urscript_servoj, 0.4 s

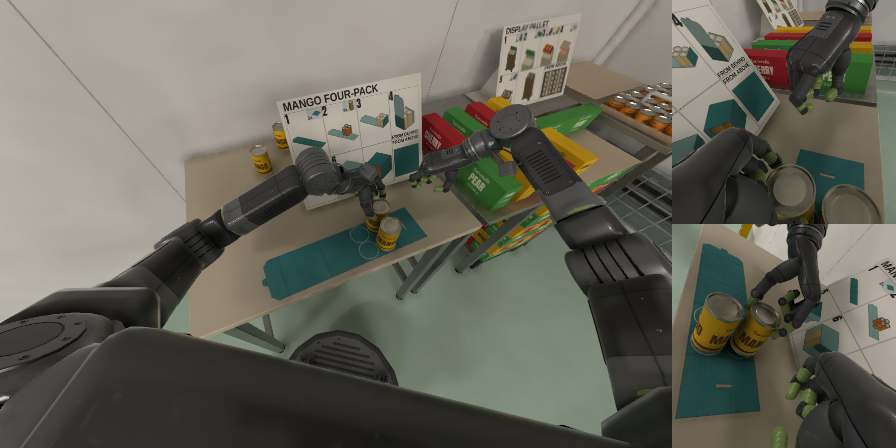R joints 66 30 -53 66 95 -84 -64, 547 -141 93, -1 5 -100, -4 100 5, 17, tips 17 25 106, 17 70 108, 6 44 75, -10 40 66, -21 39 60. L joints 46 26 -50 108 47 -66 52, 466 -17 88, -15 -48 -86, -95 30 0, 32, tips 15 -14 124, 15 -77 125, 6 -45 63, -10 -43 56, -22 -42 51. Torso joints 296. Base. Head 12 54. Camera 84 14 554, 55 12 -83, 20 -98 -1
servoj([1.1554, 0.5164, -0.9209, 1.1581, 1.6656, -1.4614, -1.1185]) # right
rq_move(209) # right
set_thumb([0.017, 0.025, 0.106]) # right
set_index([0.017, 0.070, 0.108]) # right
set_middle([0.006, 0.044, 0.075]) # right
set_ring([-0.010, 0.040, 0.066]) # right
set_little([-0.021, 0.039, 0.060]) # right
servoj([0.7948, 0.4615, -0.8719, 1.8824, 0.8124, -1.1599, 0.9006]) # left
rq_move(171) # left
set_thumb([0.015, -0.014, 0.124]) # left
set_index([0.015, -0.077, 0.125]) # left
set_middle([0.006, -0.045, 0.063]) # left
set_ring([-0.010, -0.043, 0.056]) # left
set_little([-0.022, -0.042, 0.051]) # left
set_torso([0.296])
set_base([0.000, 0.000, 0.0000])
set_head([0.2017, 0.9364])

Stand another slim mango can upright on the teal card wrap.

set_thumb([0.017, 0.024, 0.106]) # right
set_index([0.016, 0.069, 0.108]) # right
set_middle([0.006, 0.043, 0.075]) # right
set_ring([-0.010, 0.040, 0.067]) # right
servoj([0.7742, 0.4577, -0.8821, 1.8899, 0.7882, -1.1499, 0.9102]) # left
rq_move(212) # left
set_thumb([0.017, -0.035, 0.121]) # left
set_index([0.017, -0.056, 0.121]) # left
set_little([-0.021, -0.042, 0.051]) # left
